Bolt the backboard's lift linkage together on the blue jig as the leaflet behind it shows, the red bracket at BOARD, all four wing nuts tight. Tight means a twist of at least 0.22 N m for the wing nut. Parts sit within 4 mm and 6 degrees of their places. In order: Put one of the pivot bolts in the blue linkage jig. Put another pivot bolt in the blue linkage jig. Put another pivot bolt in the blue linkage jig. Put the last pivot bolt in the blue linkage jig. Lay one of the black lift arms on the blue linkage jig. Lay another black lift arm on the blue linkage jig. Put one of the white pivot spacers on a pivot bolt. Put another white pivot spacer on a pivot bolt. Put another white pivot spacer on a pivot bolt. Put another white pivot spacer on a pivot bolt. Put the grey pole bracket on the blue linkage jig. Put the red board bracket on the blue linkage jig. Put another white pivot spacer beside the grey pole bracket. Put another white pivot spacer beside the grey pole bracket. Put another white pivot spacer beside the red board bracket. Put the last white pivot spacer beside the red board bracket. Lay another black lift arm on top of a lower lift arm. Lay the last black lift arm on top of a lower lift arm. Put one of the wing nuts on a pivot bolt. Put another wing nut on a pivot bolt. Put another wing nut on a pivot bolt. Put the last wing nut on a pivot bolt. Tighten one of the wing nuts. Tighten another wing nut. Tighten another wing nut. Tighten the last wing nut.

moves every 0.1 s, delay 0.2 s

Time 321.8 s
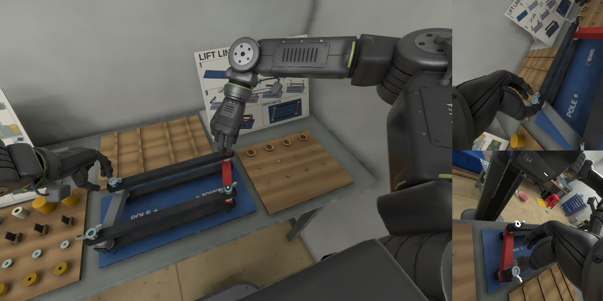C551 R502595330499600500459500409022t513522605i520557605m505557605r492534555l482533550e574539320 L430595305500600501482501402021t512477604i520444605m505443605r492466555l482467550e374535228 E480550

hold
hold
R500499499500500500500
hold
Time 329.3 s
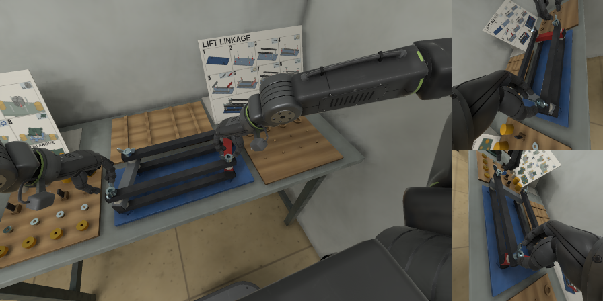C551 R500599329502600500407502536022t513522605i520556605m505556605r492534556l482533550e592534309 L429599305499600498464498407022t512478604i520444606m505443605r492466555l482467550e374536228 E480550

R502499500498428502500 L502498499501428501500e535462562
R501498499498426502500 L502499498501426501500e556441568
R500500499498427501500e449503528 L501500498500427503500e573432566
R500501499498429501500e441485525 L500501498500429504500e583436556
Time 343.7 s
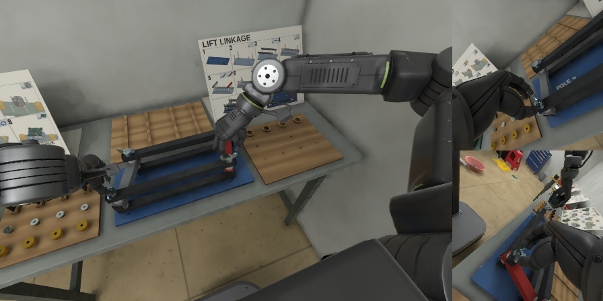C551 R502600330502600501415502447022t512522604i520556605m505557605r492534556l482533550e586543315 L430599304502600499554498416022t513478604i520443605m505443605r492466555l482467550e382527246 E480550

R499512499499461500500e457479512 L500510497500460503500e561468531
R499515499499490500500e482490504 L499515498500489502500e537484517
R499512498500526500500e514498495 L498513499500525501500e502496497
R500506497500553499500e539504486 L498507500500553500500e467507477
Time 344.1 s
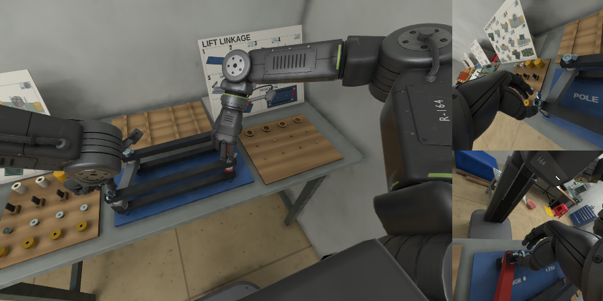C551 R502601330500600500467500406022t512522604i520556605m505557605r492534556l482533550e569538322 L430600304501600500594499467022t513478604i520443605m505443605r492466555l482467550e407509262 E480550

R499501497500569500500e553508479 L499502499499569499500e433528457
R498499497500574500500 L500500498500574500500e417550443
R497498498500572501500m500499500e545502475 L499500499501572500500e421564435
R497498498500569502500t501500501 L498500501502568500500i500502500e436566435
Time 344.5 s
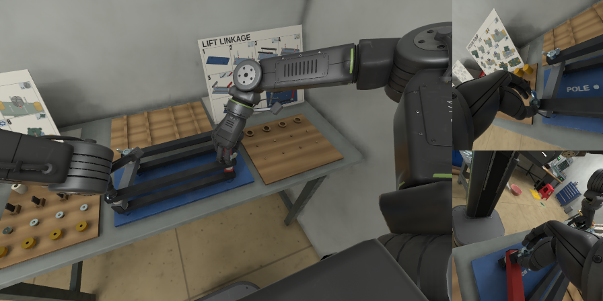C551 R502605330501600501433501426022t512522604i520556605m505558605r492534556l482533550e578539318 L430604304500600499574499433022t513478604i520442605m505443605r492466555l482467550e400510257 E480550

R498498498500563502500e524497483 L498499501502563500500e456557443
R498498498500558502500 L498499501501559500500i500503500e474536458
R498499499500556502500t501500500m499498500e505502497 L499499501501557499500
R498499500501555502500 L499499502501555499500e494512488
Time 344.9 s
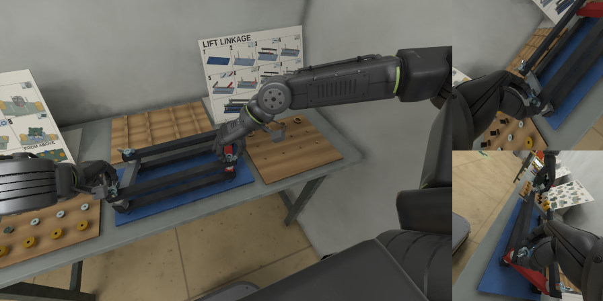C551 R502605330502600500400502498023t512522605i520556605m506558605r492534556l482533550e591537311 L430605305499600498503498400023t513478604i520442606m505443605r492466555l482467550e378530237 E480550

R498498501501555502500t502500500 L500498503502554498500t499500500e493523495
R498498502501558502500 L501498503502556498500i501503499e495535507
R498498502501563501500m500498499 L501498502501563498500
R498499502501568501500t500501499m500497499e442483527 L502498501500569498500
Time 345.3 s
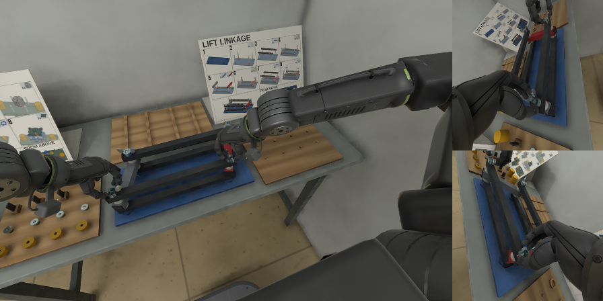C551 R501605329502600499419502559023t512522605i520556605m505558606r492534556l482533550e591538311 L430605305498600498442497419023t513478605i520443606m505443605r492466555l482467550e374536231 E480550

R498499502501572500500e420459523 L504498500500574497500
R500499502502574500500e405439511 L505498500500575497500t498499500i499501500e520509553
R501498502502573498500t500501500e402435496 L504498499500574497500e526499556
R502497502502567498500t500502500e412444485 L504498498499567498500e532481554
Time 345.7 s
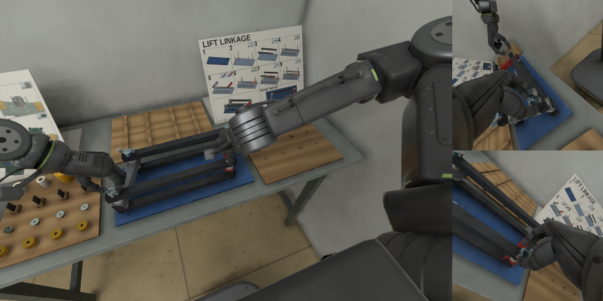C551 R500606330499600498482502598023t513521604i520556605m505556605r492534556l482533550e575534319 L430605306497600499402497481022t514478605i521444605m505443605r492466555l482467550e375545240 E480550

R502497501501547498500m500499500e440465485 L504498499499546499500e526478539
R502497500501525499500 L503497499t498499499e517484522
Le508493510
Rt501503500m500500499
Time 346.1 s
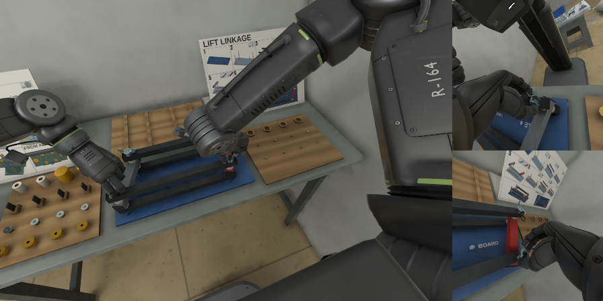C551 R500605331500600500555500584023t512521604i520556605m505556605r492534556l482533550e547515317 L431605305500600500416500555022t513478605i520444605m505443605r492466555l482467550e385541256 E480550

L501499499t497499500
Li501500500
R501497500500485500500e503488493 L500497499500485500500i500499500
R501494499500461500500 L500494500500461500500
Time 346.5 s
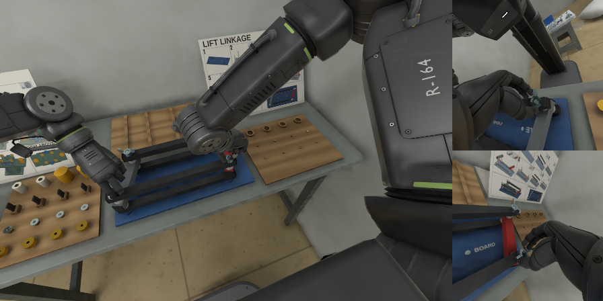C551 R500605331500600500561500579023t512521605i520556605m506556605r492534556l482533550e543513316 L431604305500600500420500560022t513479604i520444605m505443605r492466555l482467550e386539258 E480550

R501490497500440500500t502502500m499500500 L499490500501440500500
R501488495499428500500m500500501e580515499 L499487499501429500500t500499499
R501488495500425501500t501500500e603544501 L499487498501425500500t502500500e478492444
R502489496500424501500t499499500e609566496 L499488499500424499500e483490449
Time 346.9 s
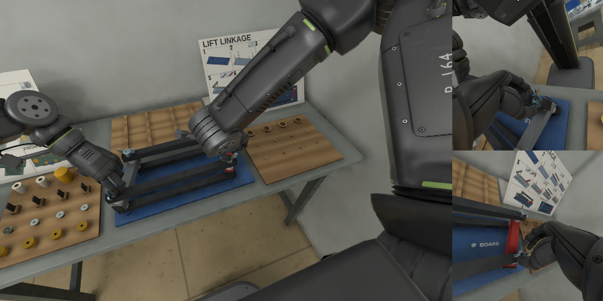C551 R500604331500600500539500592021t512523605i520556605m505556604r492534556l482533550e549509313 L431604305499600500408499539022t511478605i520444605m505443605r492466555l482467550e382539250 E480550

R504491499501428502500e594569488 L500491499501428499500e492484459
R505494500502434502500t499499500e568555484 L501493498502435498500e497486470
R504497500501440502500e542532484 L501496497502441499500e496498482
R503499500501443502500e524522490 L501498497501443499500e495515493
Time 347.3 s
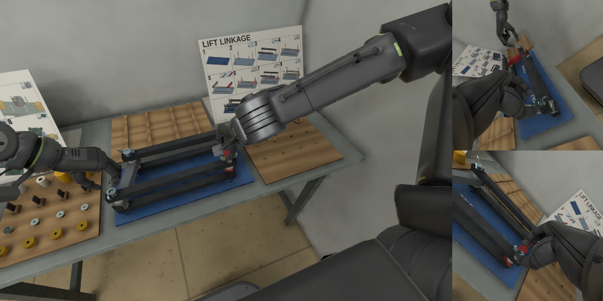C551 R500600329502600498446503584021t513523605i520556605m505556605r492534556l482533550e582526313 L429600306497600498417497445022t512478604i520443605m505443605r492466555l482467550e375535233 E480550

R501499501500443502500e513527498 L500498498502442499500
R501499502500441502500e503533506 L499498499502440500500
R502499501499436502500 L500498499502435501500
R503498500499431502500 L502499499501431501500e525476555
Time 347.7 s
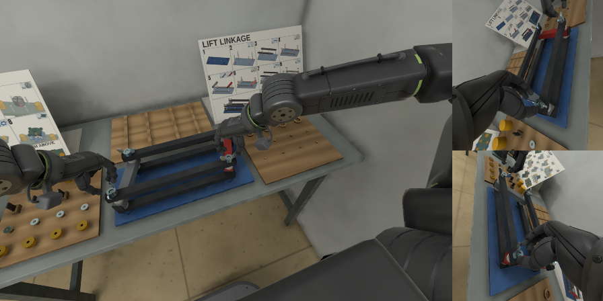C551 R501600329502600500405502530022t513522605i520556605m505556605r492534556l482533550e593536309 L430599305499600498470498405022t512478604i520443605m505443605r492466555l482467550e374536229 E480550

R502498500498427502500 L503499499501427501500e544453567
R501498500498426502500e454508528 L502499499501426502500e563437569
R500500499498428501500e446497527 L500500498501428503500e575437562
R499503499498432501500e440476522 L500502497500432504500e576447551
